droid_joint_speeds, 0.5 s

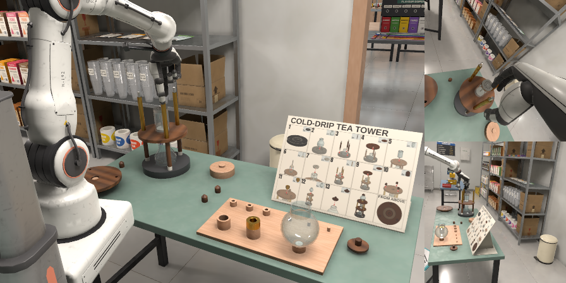R joints 13 7 105 20 45 -64, 650 -39 337, 2 0 -100, 94 34 2, 68, tips 21 22 177, 34 111 178, 9 112 178, -14 57 94, -31 55 85. Torso joints 474. Camera -640 -561 731, 89 24 -39, 23 -97 -5

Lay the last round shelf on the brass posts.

[-0.21, -0.05, 0.00, -0.14, 0.07, -0.04, 0.43, 0.000, -0.002, 0.000, 0.000, 0.000, 0.000, 0.000, 0.000, 0.000, 0.000, 0.000, 0.000, 0.000, 0.000, 0.000, 0.000]
